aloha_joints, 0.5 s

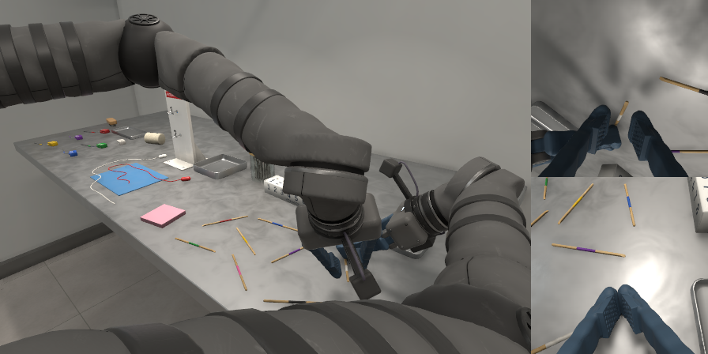R joints 61 12 -50 43 -115 102 -119, 636 -12 21, -20 74 -64, 97 26 0, 0. L joints 94 -3 -111 87 -145 101 -68, 559 -69 56, 48 21 -85, -68 71 -20, 21. Camera 189 -329 399, 58 71 -39, 76 -65 -5
[1.648, -0.061, -1.933, 1.525, -2.523, 1.760, -1.191, 0.17, 1.062, 0.209, -0.867, 0.751, -2.004, 1.785, -2.071, 0.00]

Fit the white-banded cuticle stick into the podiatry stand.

[1.604, -0.058, -1.961, 1.476, -2.539, 1.710, -1.200, 0.17, 1.059, 0.208, -0.868, 0.749, -2.006, 1.782, -2.073, 0.00]
